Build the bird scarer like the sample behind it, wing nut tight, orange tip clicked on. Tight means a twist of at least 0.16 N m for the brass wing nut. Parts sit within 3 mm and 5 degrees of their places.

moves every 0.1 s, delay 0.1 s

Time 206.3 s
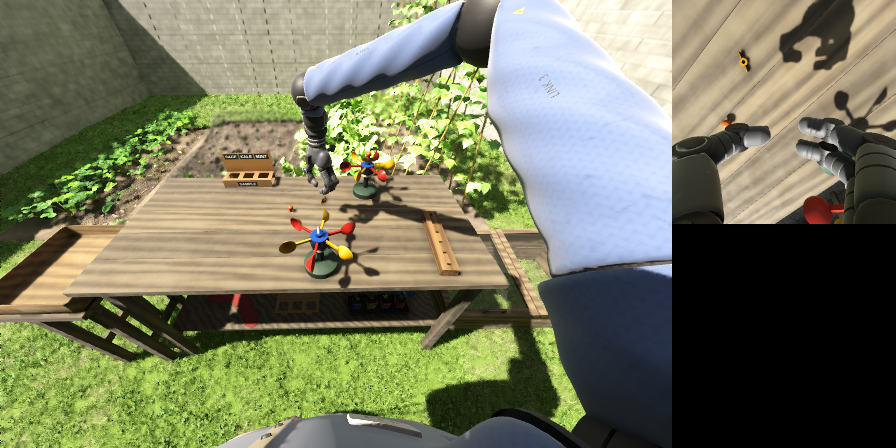C544 R484637434501600497571498429030t500473659i515526660m485525660e564509367

R498540546503492500500e469546514
R498540546503492500500e468555514
R498540546502493500500e465562511
R497536540502493500500e462558507
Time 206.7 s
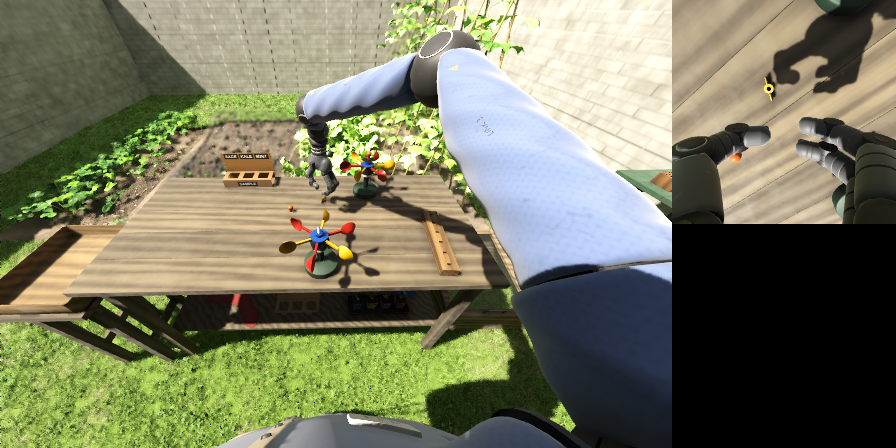C544 R483654454500600498578499438030t500473659i515526660m485525660e550526372

R497530532502494500500e463552503
R498516517e477535501
hold
R501498499
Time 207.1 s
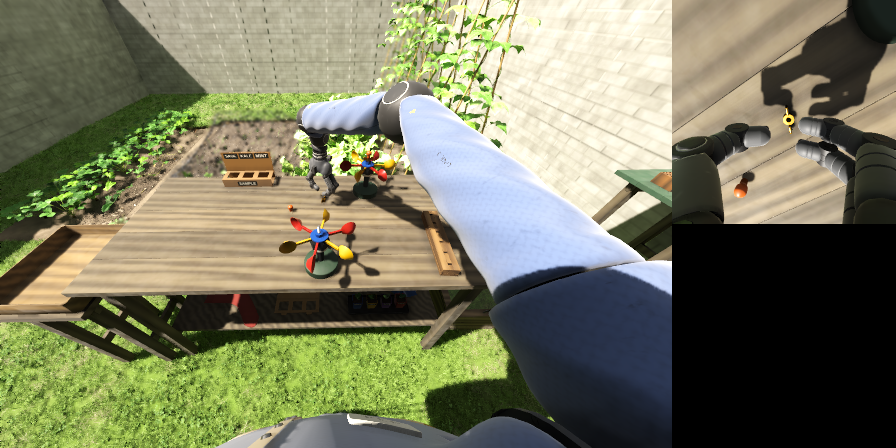C544 R482664465500600499582500443030t500473659i515526660m485525660e538545373

hold
R499501499501498500500
R500506498501487500500
R502511496500477499500e496513501
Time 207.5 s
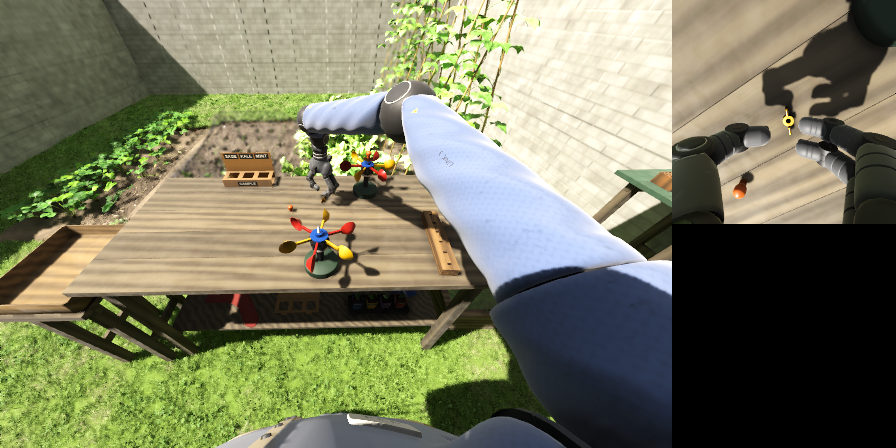C544 R482664466499600500584501446030t500473659i515526660m485525660e538545374

R502519497500483499500
R501526498500494500500
R500523497
R500515498
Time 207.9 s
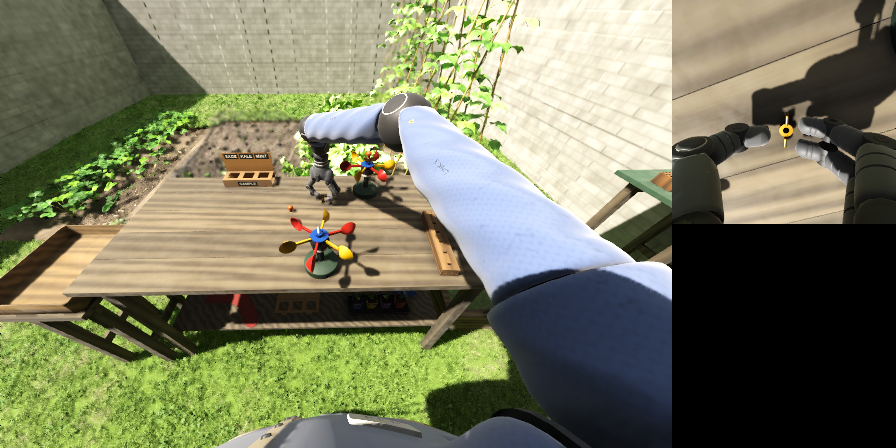C544 R483674465500600499593500464030t500473659i515526660m485525660e538551374

R500507499
hold
R499499498
hold
hold
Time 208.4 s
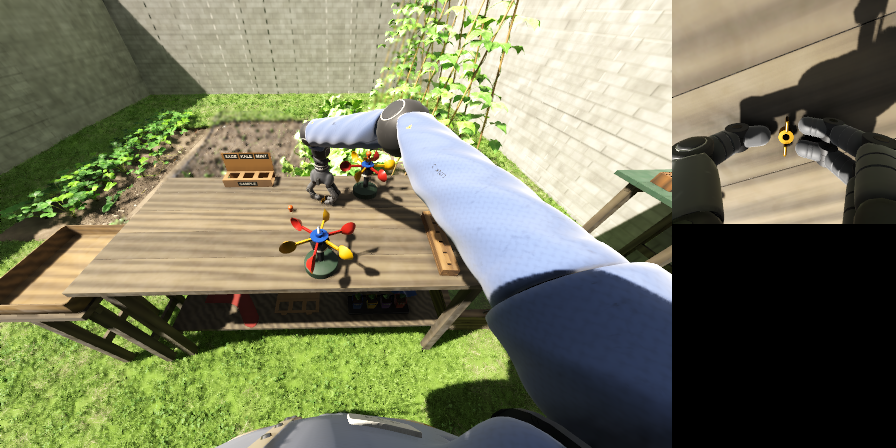C544 R483677465500600500593500464030t500473658i515526660m485525660e538554374

R500500499i500499500
R500501499
Rm500501501
Ri500500501
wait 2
Rt500505500i500495500m500496500
R500500498
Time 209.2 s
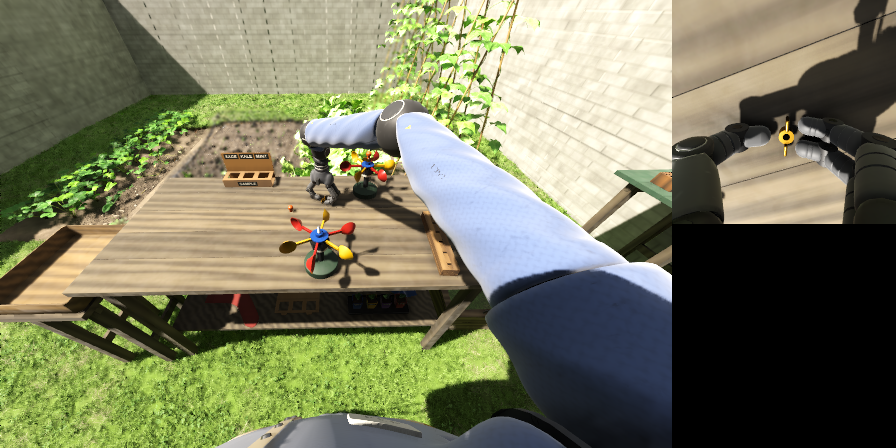C544 R483677466500600500593500464030t500473658i515525660m485525660e537554375

Rm500496500
Rt500503500i500496500m500496500
Ri500496501m500496501
Rt500503501i500496501m500496501
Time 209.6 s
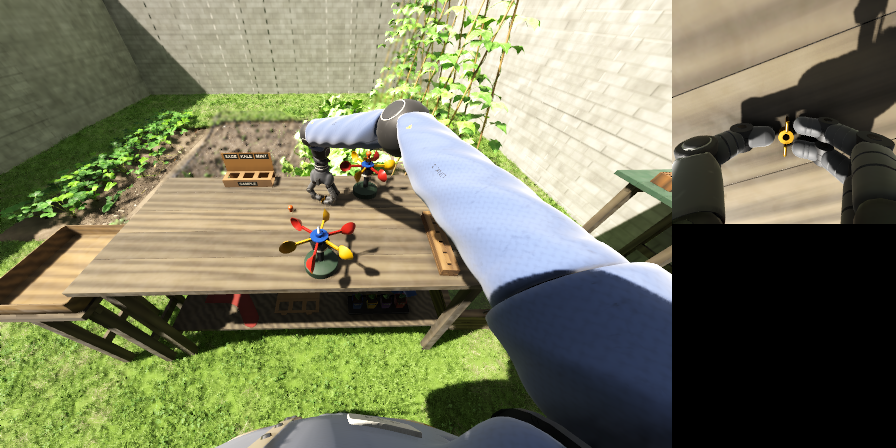C544 R483677465500600500593500464019t500478658i515520660m485520659e538554374

Rt500503500i500496500m500496500
Rt500504500i500495500m500495500
Rt500504500i500495500m500495500
Rt500504500i500495500m500496500
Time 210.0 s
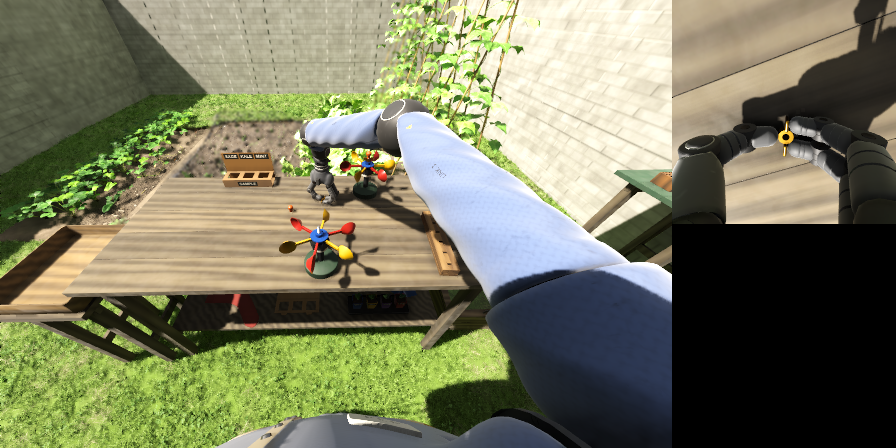C544 R483677465500600500593500464010t500482658i515514660m485515660e538554375

Rt500499500i500500501m500500501
Rt500501499i500499499m500499499
Rt500503497i500498498m500497498
Rt500505497i500496498m500496498
hold
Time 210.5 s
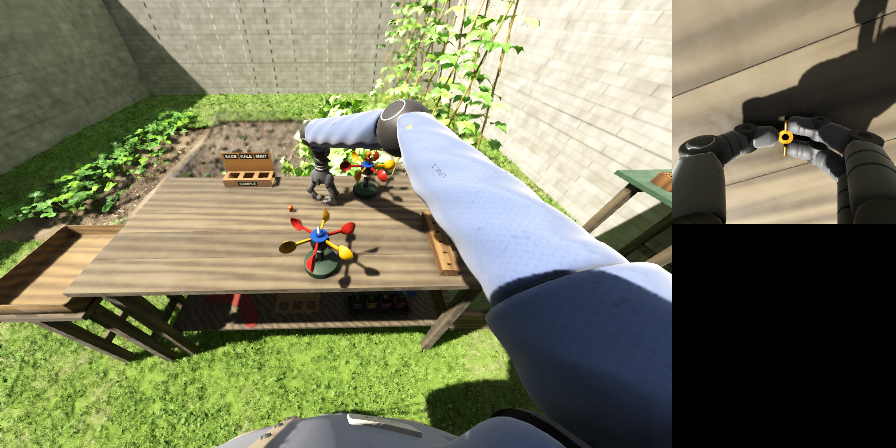C544 R483677465500600500593500464008t500483658i515513659m485514659e538554375

Rt500505498m500496499
R499498498i500496499
R499492498
R499485496t500505498m500495498
